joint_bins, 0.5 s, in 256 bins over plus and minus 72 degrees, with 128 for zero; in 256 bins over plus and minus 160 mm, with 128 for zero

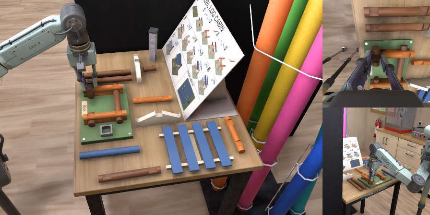R joints -119 80 67 110 -89 -112 -83, 405 429 73, 4 0 -100, 100 7 4, 25. Torso joints 618. Base. Camera 569 -360 773, 8 68 -73, 100 -8 3

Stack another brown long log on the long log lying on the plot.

127 134 128 128 122 130 130 52 129 128 128 128
